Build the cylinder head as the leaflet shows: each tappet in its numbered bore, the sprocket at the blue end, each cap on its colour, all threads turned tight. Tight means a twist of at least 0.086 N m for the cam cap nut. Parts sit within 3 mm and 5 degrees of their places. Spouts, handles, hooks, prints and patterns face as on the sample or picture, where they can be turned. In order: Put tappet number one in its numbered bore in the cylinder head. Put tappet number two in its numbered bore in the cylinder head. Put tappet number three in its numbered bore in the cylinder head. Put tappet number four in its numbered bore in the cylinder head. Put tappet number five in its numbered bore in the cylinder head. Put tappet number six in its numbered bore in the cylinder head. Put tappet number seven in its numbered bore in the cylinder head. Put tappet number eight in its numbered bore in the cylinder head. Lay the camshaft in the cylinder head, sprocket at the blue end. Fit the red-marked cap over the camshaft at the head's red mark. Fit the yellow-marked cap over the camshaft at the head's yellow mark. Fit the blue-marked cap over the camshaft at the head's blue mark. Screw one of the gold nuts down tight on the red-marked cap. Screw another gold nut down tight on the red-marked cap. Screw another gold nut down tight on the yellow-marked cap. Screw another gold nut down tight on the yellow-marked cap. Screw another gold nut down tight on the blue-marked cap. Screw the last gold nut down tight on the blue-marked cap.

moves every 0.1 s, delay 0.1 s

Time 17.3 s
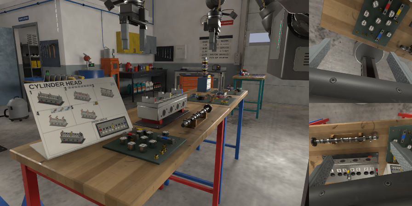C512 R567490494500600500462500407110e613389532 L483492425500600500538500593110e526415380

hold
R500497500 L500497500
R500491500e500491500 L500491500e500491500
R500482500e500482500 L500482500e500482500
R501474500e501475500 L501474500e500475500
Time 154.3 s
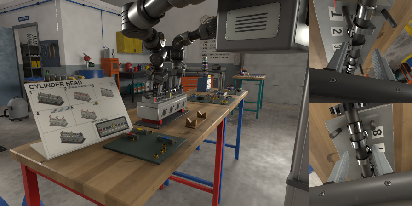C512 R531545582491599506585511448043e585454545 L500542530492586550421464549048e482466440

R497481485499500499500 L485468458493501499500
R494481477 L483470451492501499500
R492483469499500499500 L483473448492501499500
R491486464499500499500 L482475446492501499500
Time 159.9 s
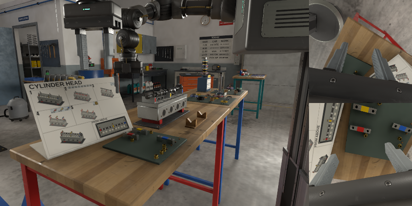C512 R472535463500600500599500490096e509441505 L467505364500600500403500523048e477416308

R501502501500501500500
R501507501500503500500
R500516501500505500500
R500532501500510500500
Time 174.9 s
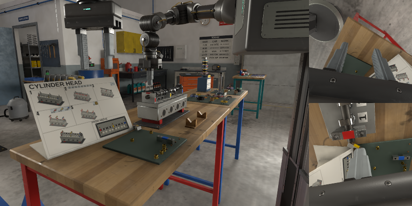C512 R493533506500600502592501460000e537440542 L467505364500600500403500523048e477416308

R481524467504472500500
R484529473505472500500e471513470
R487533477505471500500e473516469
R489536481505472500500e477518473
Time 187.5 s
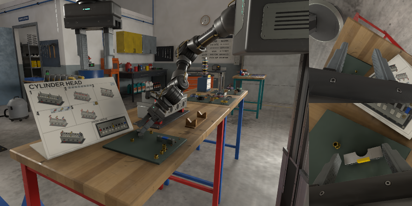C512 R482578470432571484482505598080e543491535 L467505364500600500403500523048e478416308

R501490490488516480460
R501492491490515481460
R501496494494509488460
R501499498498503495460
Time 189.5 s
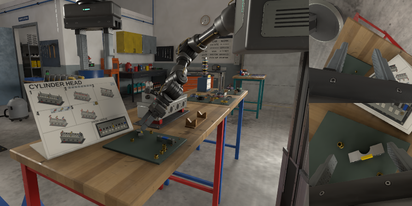C512 R484575470434573485484507599098e545490537 L467505364500600500403500523048e477416308

R502506503503496506500
R502505503502497503500
R500502501501499502500
hold
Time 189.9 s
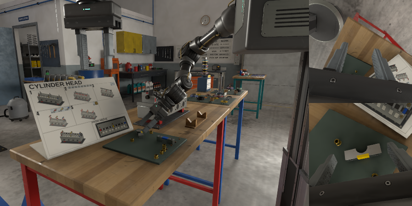C512 R485577471429568484478501598098e547493537 L467505364500600500403500523048e477416308

hold
hold
R498506499
R495511499
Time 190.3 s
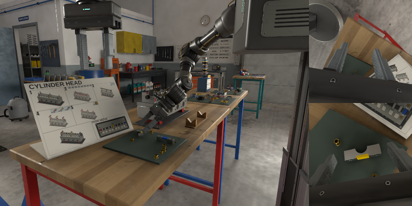C512 R484577471428568484478500598098e548493537 L467505364500600500403500523048e477416308

R494515499
R494513499
R496511499
R497507499
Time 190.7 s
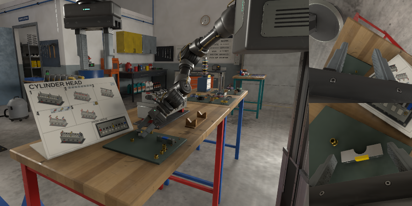C512 R482582471428568484478500598098e547496534 L467505364500600500403500523048e477416308

R498504500
hold
hold
hold
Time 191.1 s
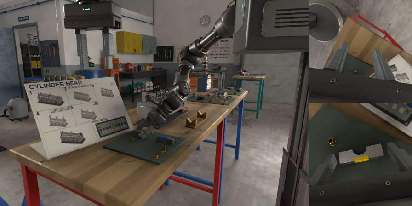C512 R481584471428568484478500598098e546497533 L467505364500600500403500523048e477416308

R501500500500500499460
R501500500500500499460
R500499500500500500460
R500499500500500500460
R500500500500500500460
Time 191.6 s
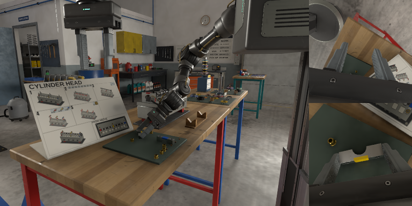C512 R481584471429568484478500598079e546497533 L467505364500600500403500523048e477416308

R500500500500500500490
R500499500500500500490
R500494499500500500490
R500487499500501500500
R500482497499502498500
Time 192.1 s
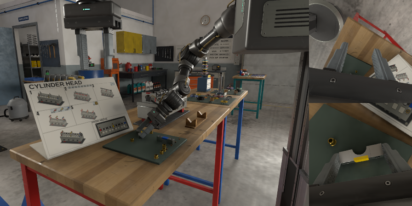C512 R482583471429568484478500598079e546496533 L467505364500600500403500523048e477416308

R500480494497504495500
R499482492493508489500e487481502
R500486491490512485500e483480498
R500490491489515482500e480482494
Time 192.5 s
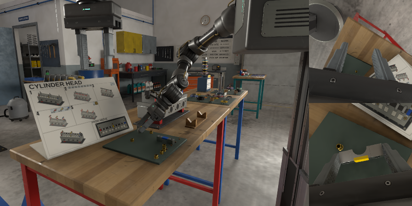C512 R482576469433572484483506598079e544492535 L467505364500600500403500523048e477416308

R501493490489516481500
R501494489489516480500
R502495490489516480500
R502496489488516480500
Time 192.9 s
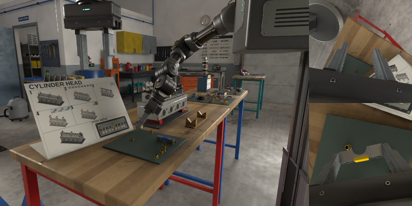C512 R482573465448584485507522597079e537486532 L467505364500600500403500523048e477416308

R502497489488516480500
R502498488488516480500
R502499488489516480500
R501499487488516480500
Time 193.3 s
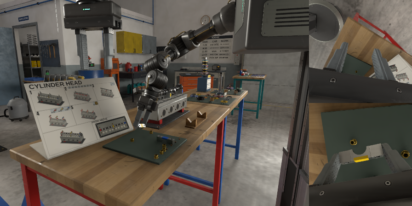C512 R482572461467592480533532589079e531484527 L467505364500600500403500523048e477416308

R501500487488515481500
R501501487488515481500
R502501487489515481500
R501502487489516481500
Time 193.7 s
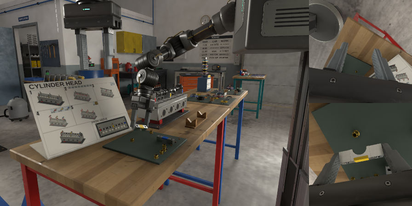C512 R483572456486594469559533574079e527484523 L467505364500600500403500523048e477416308

R501502487488516481500
R501504487488516481500
R501504487488515481500
R501506487489515482500
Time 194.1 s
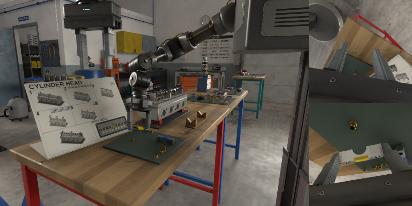C512 R483573451502590456580525555079e525487518 L467505364500600500403500523048e477416308

R500506488489514483500
R500507489490514484500
R500508491490513485500
R500510493492510488500
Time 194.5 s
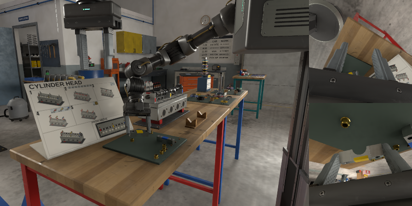C512 R483575446512581442593511535079e524493512 L467505364500600500403500523048e477416308

R499512494494508490500
R499513495
R500513497499502498500
R500509499
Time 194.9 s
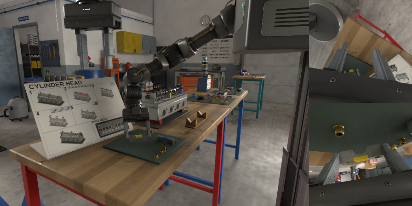C512 R483580444516573434597500524079e523497506 L467505364500600500403500523048e477416308

R500504500
hold
hold
R500501500
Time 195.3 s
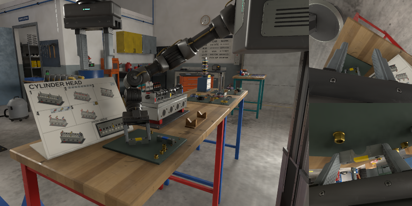C512 R483582443516573434597500523079e523498505 L467505364500600500403500523048e477416308

R500503500
R500505500
R500506500
R500505500
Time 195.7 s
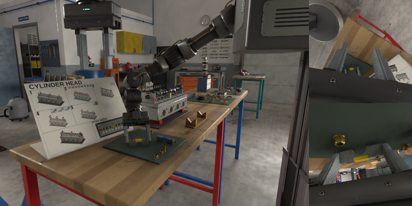C512 R483583443516573434597500524079e523498504 L467505364500600500403500523048e477416308

hold
hold
R500500500500500500500
hold
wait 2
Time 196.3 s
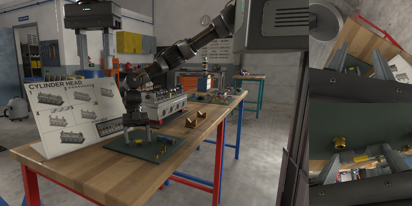C512 R483584443516573434597500524079e522498503 L467505364500600500403500523048e477416308

R500500500500500500516
hold
hold
hold
hold
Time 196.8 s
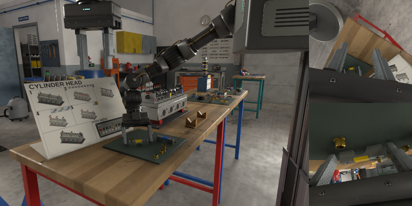C512 R483584443516573434597500524095e522498503 L467505364500600500403500523048e477416308

R500497501504500501500
R500494502508500502500
R500491503513500503500
R500492504516500504500
R500492503518500505500
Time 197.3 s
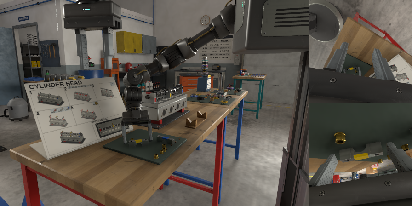C512 R483582444515579440597500524095e523497506 L467505364500600500403500523048e477416308

R499492503520500505500
R499492501521500505500
R500493500521500505500
R500494499519500505500
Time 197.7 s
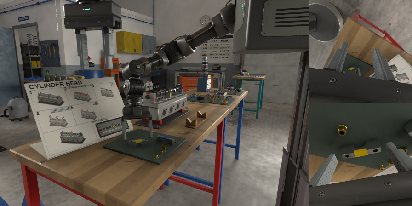C512 R482579445509592462597500523095e520492506 L467505364500600500403500523048e477416308

R501494499518500504500
R501495499516500503500
R501495497514500503500e486488478
R501497497511500503500e487487481
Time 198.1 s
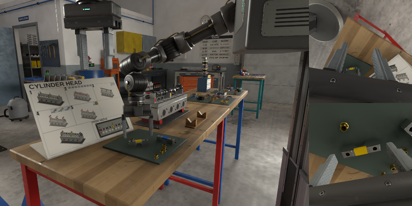C512 R483577445504599485597500523095e515489500 L467505364500600500403500523048e477416308

R500497496509500503500
R501499497507500501500e491491484
hold
R501501500502500500500e495492494
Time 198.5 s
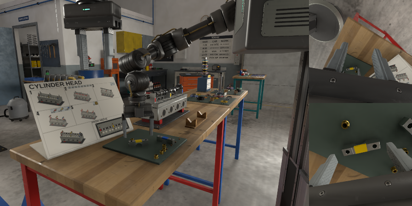C512 R483576443500600498597500523095e511485493 L467505364500600500403500523048e477416308

Re497494498
hold
hold
hold
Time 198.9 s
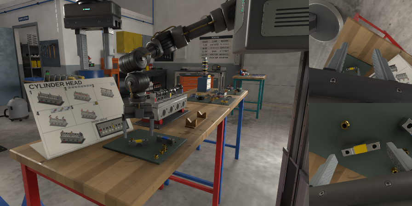C512 R483576443500600500597500523095e510482491 L467505364500600500403500523048e477416308

R500506500500499500500
R500512499
R500515499
R500512500
R500510500
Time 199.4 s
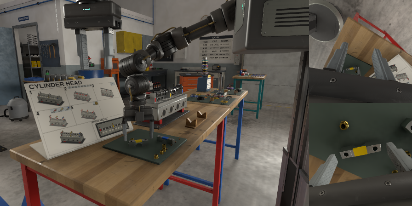C512 R483580443500600500597500524095e510485490 L467505364500600500403500523048e477416308

R501509500
R501507500
R500505500
R500503500
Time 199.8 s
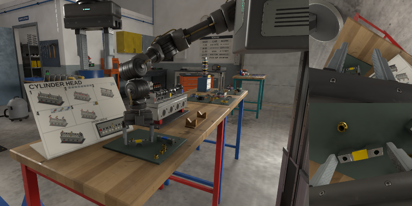C512 R483583443500600500597500524095e511487489 L467505364500600500403500523048e477416308

hold
hold
hold
R500500501500500500460
R500500501500500500460
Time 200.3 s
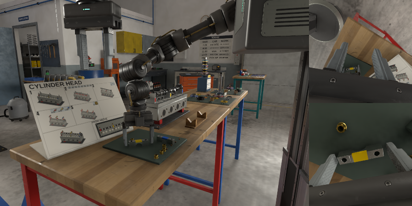C512 R483584443500600500597500524095e511487489 L467505364500600500403500523048e477416308

R500500500500500500460
R500500500500500500460
R500499500500500500490
R500499500500500500490
R500493500500501500490
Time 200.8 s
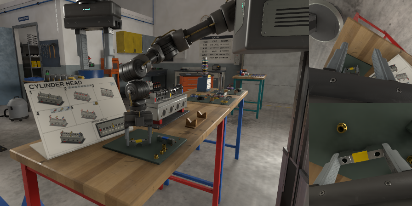C512 R483584443500600500597500524079e511487489 L467505364500600500403500523048e477416308

R500482501500502500500
R501467506500504500500e495478514
R504455513500506500500e492462521
R507450523500508500500e493449530
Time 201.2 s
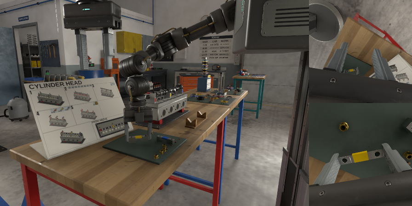C512 R483578444500600500598500522079e510484491 L467505364500600500403500523048e477416308

R510452533500509500500e499452536
R512457540500510499500e506456541
R513461545500510499500e512460543
R514465549500510499500e517465544
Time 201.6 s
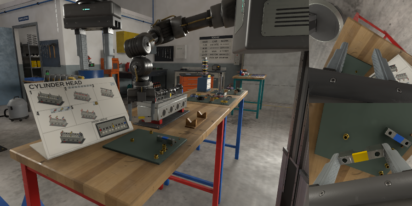C512 R486560455499600500599501510079e510466505 L467505364500600500403500523048e477416308

R514468551500510499500e523472546
R515472552500510499500e526471544
R515474553500510500500e529468543
R515476555500510500500e533470541
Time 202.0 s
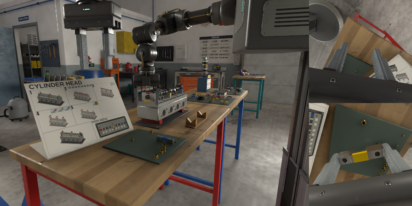C512 R491548474500600500600500497079e518454522 L467505364500600500403500523048e477416308

R516478554500509500500
R516478555500510500500
R516479554500510500500
R515480555500510499500
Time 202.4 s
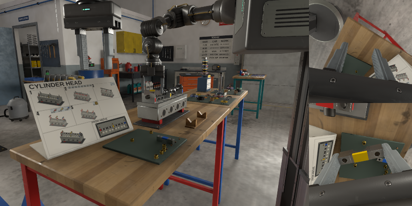C512 R497539494500600500599500484079e532444538 L467505364500600500403500523048e477416308

R515481555500509499500
R516482556501509500500e541483524
R516483556501510500500e541480521
R516484557501510500500e541484519
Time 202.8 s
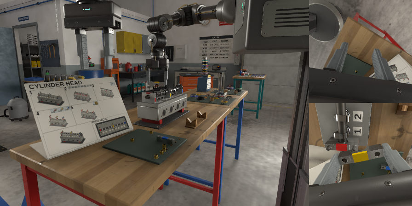C512 R503532515500600500596500472079e548440549 L467505364500600500403500523048e477416308

R516487558500510500500e540492517
R516493558500510500500
R516499557500510500500
R514506550501509500500
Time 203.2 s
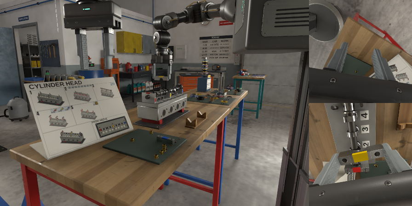C512 R510527537500600500591500459079e564436556 L467505364500600500403500523048e477416308

R510513537501507500500
R506519522501505500500
R503522512501504500500
R501518505500503500500
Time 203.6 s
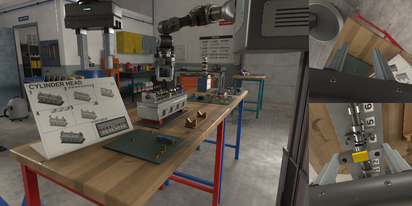C512 R514531553500600500587500450079e570439558 L467505364500600500403500523048e477416308

R501510501
hold
hold
hold
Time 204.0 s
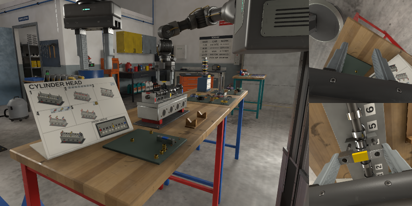C512 R514536554500600500585500448079e570442558 L467505364500600500403500523048e477416308

hold
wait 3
R500500500
R500501500
R500503500
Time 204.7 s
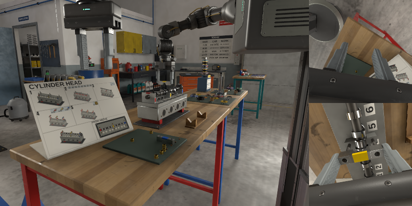C512 R515536554500600500585500448079e570442558 L467505364500600500403500523048e477416308

R500505500
R501506500
R501506500
R500506500
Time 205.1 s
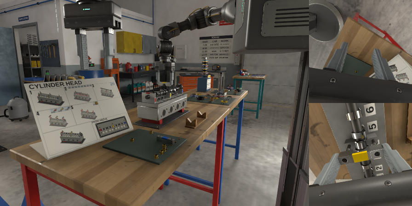C512 R515537554500600500585500448079e570443558 L467505364500600500403500523048e477416308

R500506500
R500506499
R500506499
R500506500
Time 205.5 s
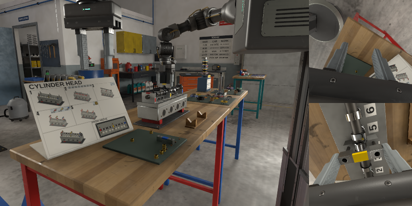C512 R515540554500600500585500448079e569444558 L467505364500600500403500523048e477416308

R500506500
R500505500
R500505500
R500506500
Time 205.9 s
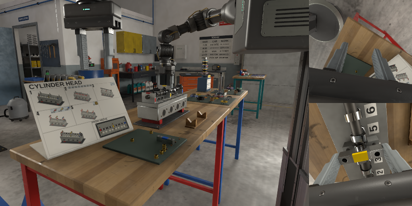C512 R515542554500600500585500448079e569445558 L467505364500600500403500523048e477416308

R500506500
R500506500
R500506500
R500506500
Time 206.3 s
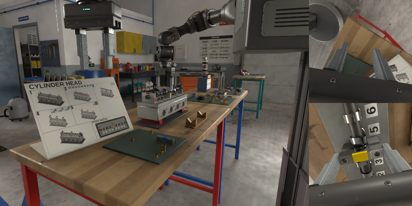C512 R515545554500600500585500448079e568446558 L467505364500600500403500523048e477416308

R500506499
R500504500
R500502500
hold
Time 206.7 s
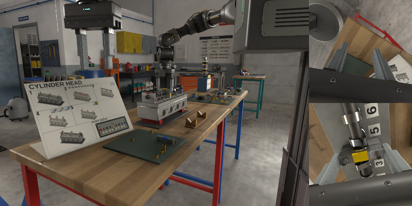C512 R515547554500600500585500448079e568447558 L467505364500600500403500523048e477416308

hold
hold
R500501500501500500516
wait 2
R500500500
